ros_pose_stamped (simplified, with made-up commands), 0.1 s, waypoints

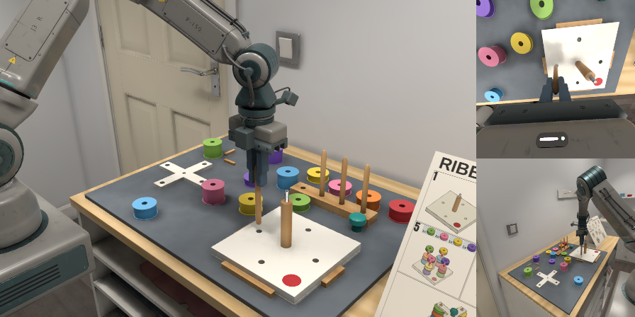R 465 -269 157, 0 -1 -100, 0 -100 1, 11. Base. Camera -144 -839 597, 63 65 -43, 71 -71 -3
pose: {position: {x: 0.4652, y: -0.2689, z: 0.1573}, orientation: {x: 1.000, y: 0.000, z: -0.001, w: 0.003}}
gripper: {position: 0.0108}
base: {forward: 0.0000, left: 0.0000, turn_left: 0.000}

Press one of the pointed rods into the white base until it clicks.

pose: {position: {x: 0.4625, y: -0.2689, z: 0.1562}, orientation: {x: 1.000, y: 0.000, z: 0.000, w: 0.000}}
gripper: {position: 0.0000}
base: {forward: 0.0001, left: 0.0000, turn_left: -0.001}
